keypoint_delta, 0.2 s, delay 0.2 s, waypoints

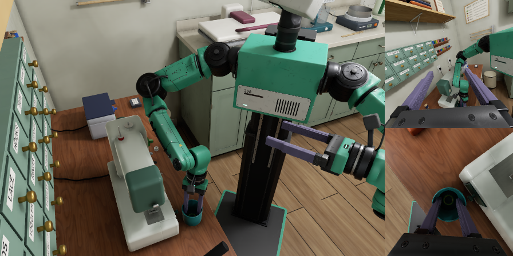R -3 883 598, -9 96 -26, -95 0 32, 37. L 190 399 466, -80 7 59, 59 17 79, 80. Camera 928, 0 64 77, 100 0 0

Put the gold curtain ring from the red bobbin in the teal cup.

R502471508496500501505501498 L499500500501501501501500501
